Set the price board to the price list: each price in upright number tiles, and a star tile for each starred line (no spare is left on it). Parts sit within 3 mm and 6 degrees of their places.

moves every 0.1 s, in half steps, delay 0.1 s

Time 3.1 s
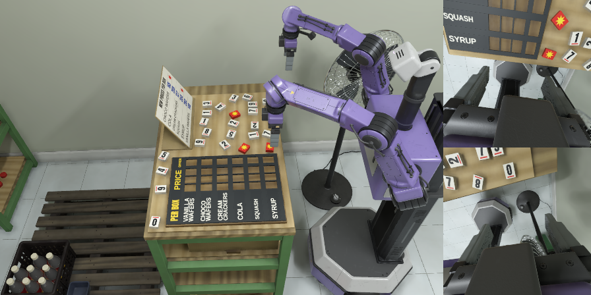C548 R560755604500600500505500600094e621703546 L536759499500600500505500600094e605708452

hold
R500496500 L500496500
R500488500e500488500 L500488500e500488500
R500474500e500474500 L500474500e500474500
R500458500e500458500 L500458500e500458500
R502444500e502448502 L502444500e500450500
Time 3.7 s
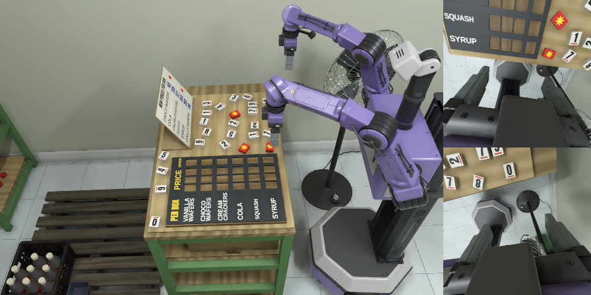C548 R560753604500600500505500600094e621701546 L536757499500600500505500600094e605706452

R502434500e503444504 L500434500e500446500
R500436500e502444502 L500436500e500444500
R500440500e500444500 L500440500e500444500
R500444500e500444500 L500446500e500444500
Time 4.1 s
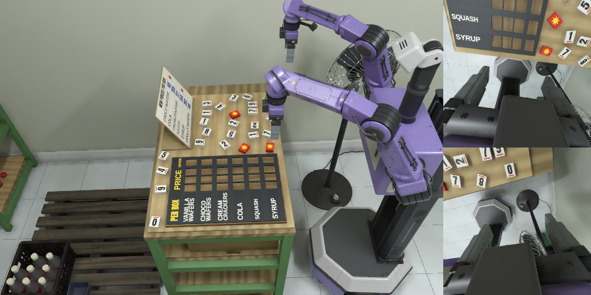C548 R560744604500600500505500600094e622693547 L536747499500600500505500600094e605698452

R500444498e500444500 L500446500e500444500
R500444498e500444500 L500444500e500444500
R500442500e500444500 L502442500e500444500
R500444500e500444500 L500442500e500444500
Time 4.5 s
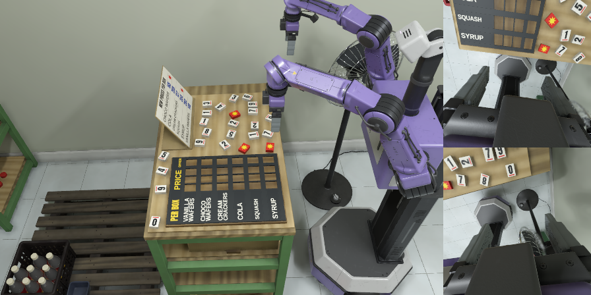C548 R560734604500600500505500600094e622684547 L536738499500600500505500600094e605689452

R500444500e500444500 L500444500e500444500
R500444500e500444500 L500444500e500444500
R500444500e500444500 L500446500e500444500
R500444500e500444500 L500446500e500444500
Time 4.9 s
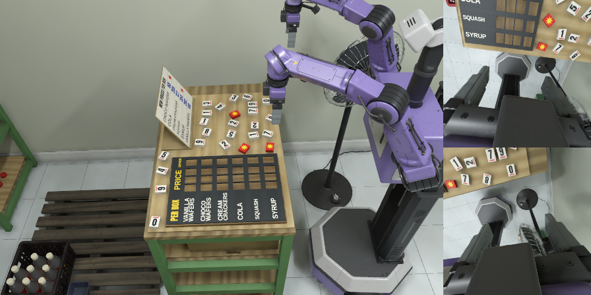C548 R560725604500600500505500600094e622675547 L536729499500600500505500600094e605680452

R500446500e500444500 L500446500e500444500
R500450500e500444498 L500450500e500444500
R500458500e497446496 L500458498e502444500
R500472500e497462496 L500470498e502458498
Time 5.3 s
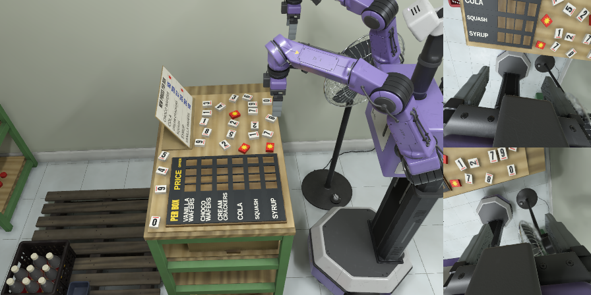C548 R560716604500600500505500600094e621665547 L536720499500600500505500600094e605671452

hold
L500494500
hold
hold
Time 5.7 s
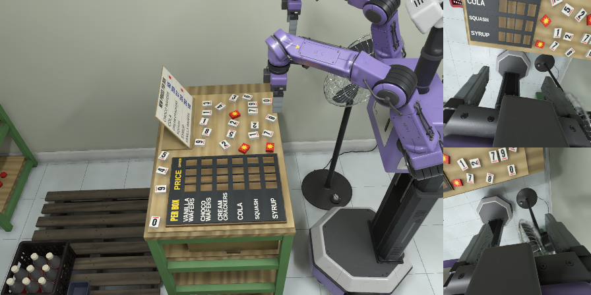C548 R560713604500600500505500600094e621661546 L536717499500600500505500600094e605665452

B500500503
R502498500 B500500511
B500500525
R499498496 B500500539
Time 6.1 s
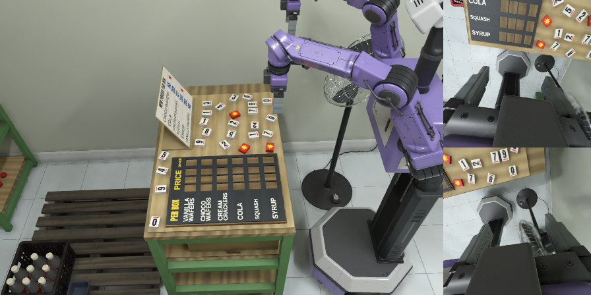C548 R558713602500600500503500600094e621661546 L536717497500600500503500600094e606666451

L499500494 B500500552
R496498493 B500500562
L501498494 B500500570
B500500575
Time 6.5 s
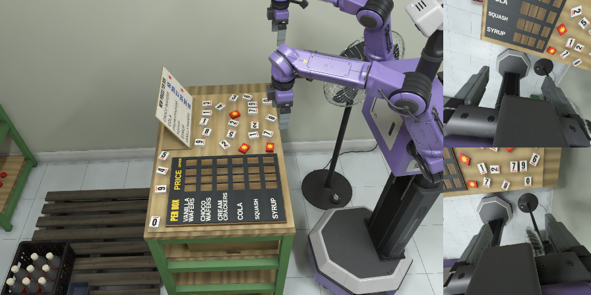C548 R543713584500600500487500599094e614661539 L537717476500600500487500599094e613666444

B500500577
B500500577
L502500500 B500500574
B500500568
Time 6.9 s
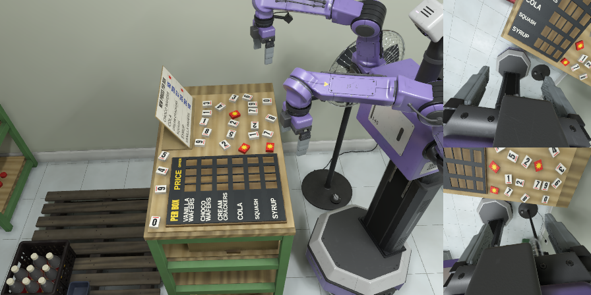C548 R527713555500600500465500594094e606661528 L546717448500600500465500594094e627665434

B500500560
B500500550
B500500537
R501500504 L499498504 B500500523
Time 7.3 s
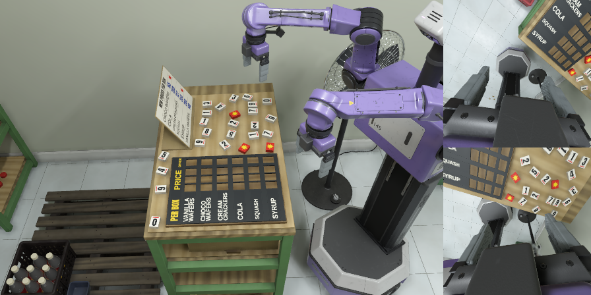C548 R519713531500600500450500587094e602661517 L556717429500600500450500587094e639665428

B501500511
R501500506 L497500507 B508500510
B521500521
R495502497 L495502497 B536501538
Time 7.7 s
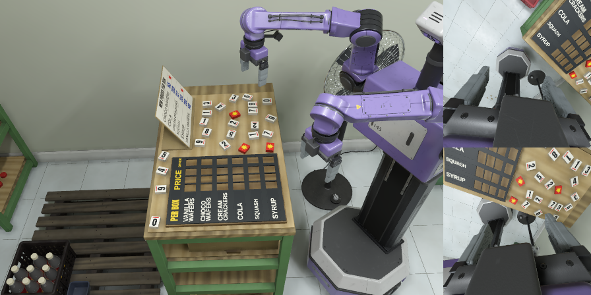C548 R517712526499600500446500584094e600661514 L558716425500600500446500584094e641665427

R489504486 L491506485 B548502552
B557503560
B560503562
R501498496 B559503561
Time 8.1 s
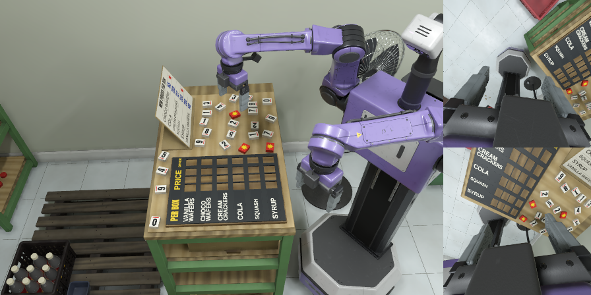C548 R497713490500600500434500575094e584661494 L552717397500600500434500575094e636665414

B552503555
B543502545
B529501530
B514501514
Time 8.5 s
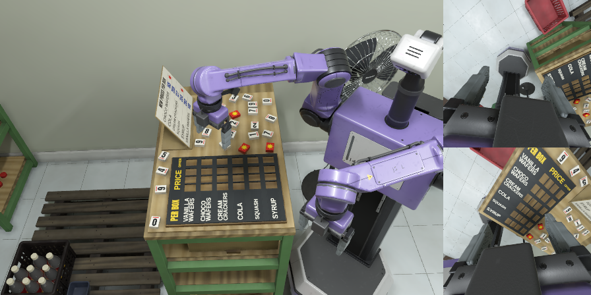C548 R483713452500600500424500564094e567661468 L552717369500600500424500564094e632665398

R505498513 L502496512
R505496517
hold
hold
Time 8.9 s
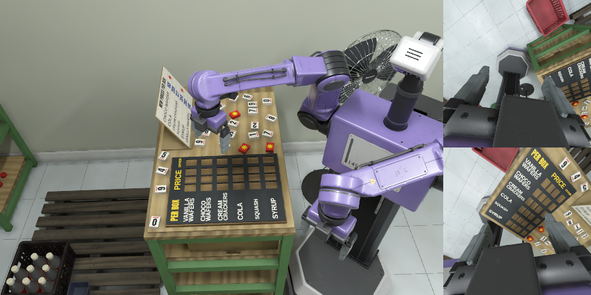C548 R483713451500600500423500563094e565661464 L553716368500600500423500563094e632665395

hold
hold
hold
hold
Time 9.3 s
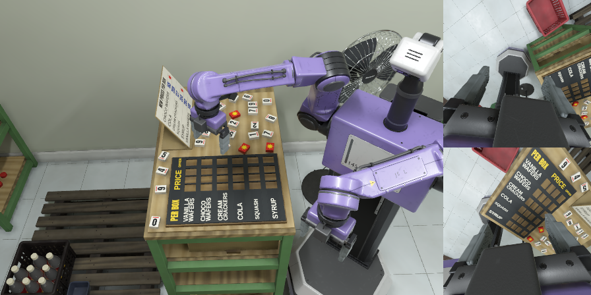C548 R482713449500600500423500563094e565661464 L552717367500600500423500563094e632665395

hold
hold
hold
hold
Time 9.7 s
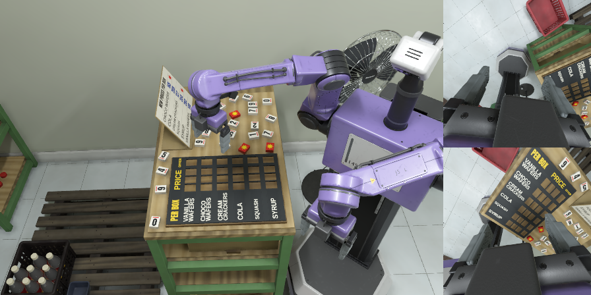C548 R483713450500600500423500563094e565661464 L553717368500600500423500563094e632665395

R488518511500506500460 L518500488
R474538525500512500460 L538498476
R455568541500524500470 L563498457
R439592553500532500500 L575498446
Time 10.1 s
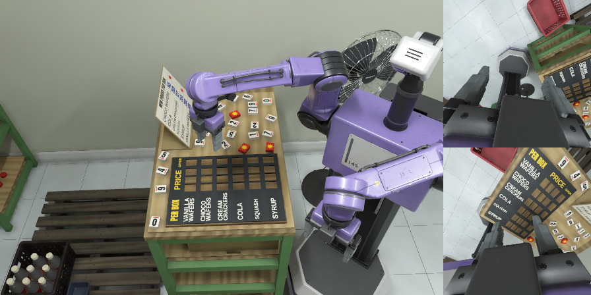C548 R480716452500600500425500566043e564661464 L556717365500600500423500563094e634665395

R425610564500540500500e423522483 L573500447
R416622572500546500500e409530483 L561500457
R412628579500550502500e399538485 L536500475
R410630581500554502500e393546495 L518500488
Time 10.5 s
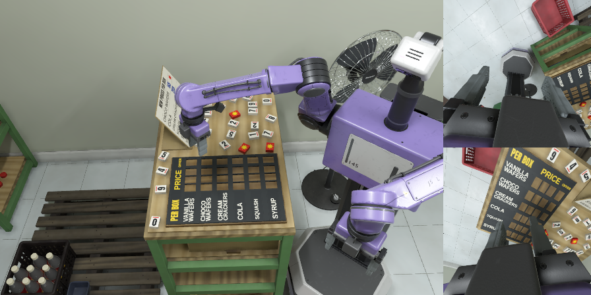C548 R469734462501600500441501581043e553664462 L567717357499600500423499563094e643662392

R408630581500554502500e388554502
R408630581502556502500e385564508
R408628579502556502500e385572515
R410628579502556502500e386582522
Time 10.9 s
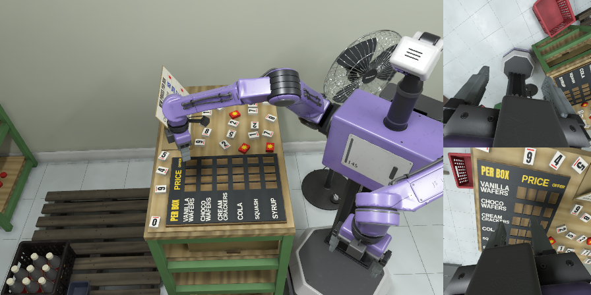C548 R454754474501600500468501595043e535672462 L568717356500600500423500563094e645661392

R410630579500556502500e388592532
R410630581500554502500e394602541
R410632581500554502500e400612550
R412630579500552502500e410620561
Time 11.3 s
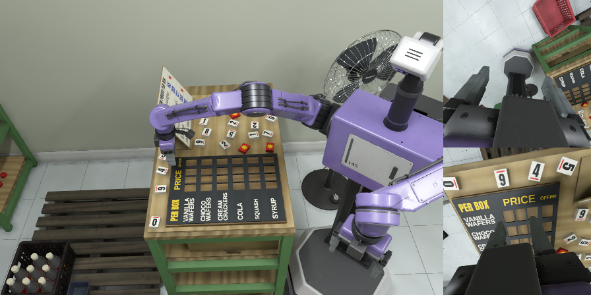C548 R439775487501600500498500600043e516686467 L568717356500600500423500563094e645661392

R420626571501548504500e423622562
R430618561501542504500e437622561
R450598545499532504500e457602549
R469576529498522502500
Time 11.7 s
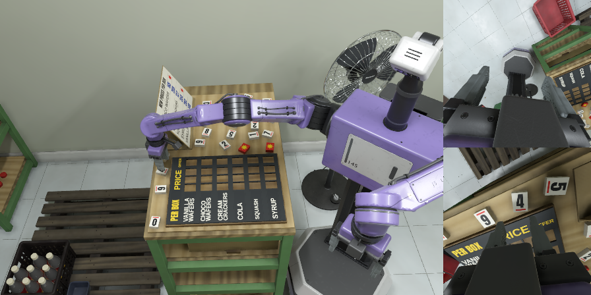C548 R427795498501600501524499597043e502706476 L568717356500600500423500563094e645661392

R484546513
hold
R498506500500502502500
R500502500
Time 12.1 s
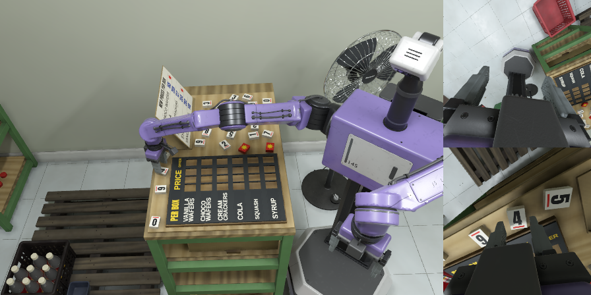C548 R424803500501600500531500595043e499716481 L568717356500600500423500563094e645661392

hold
hold
R500516500
R500532500
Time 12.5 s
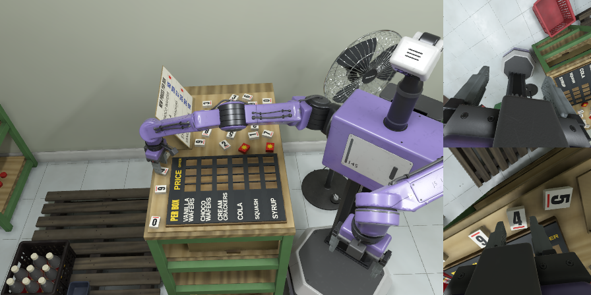C548 R424803501500600500531500595043e499716481 L568717356500600500423500563094e644662392

R500538500
R498534500
R498522500
hold
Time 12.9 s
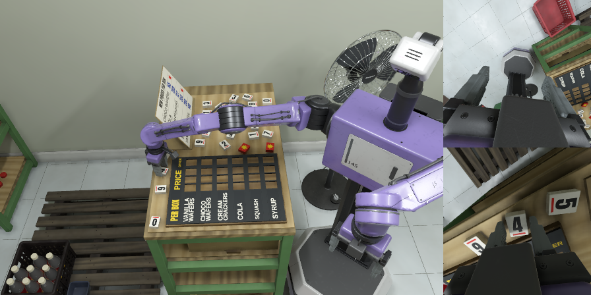C548 R424809500500600500531500595043e498719482 L568717356500600500423500563094e644662392

hold
R502498500500500500460
R500498500500500500460
R500500500500500500460
